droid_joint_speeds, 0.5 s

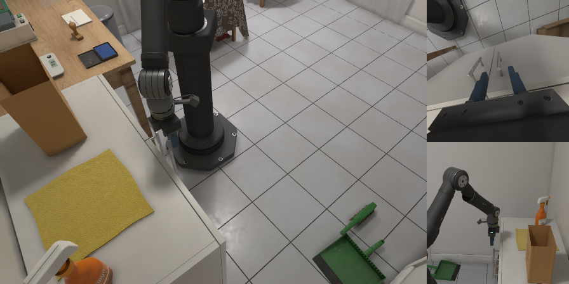R joints -7 49 83 0 49 -127, 591 71 807, -1 0 -100, 73 69 0, 45. Camera 1087 315 1490, -59 -13 -80, -16 99 -4

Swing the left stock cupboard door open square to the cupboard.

[0.04, 0.09, -0.04, 0.00, -0.06, -0.07, 0.59]
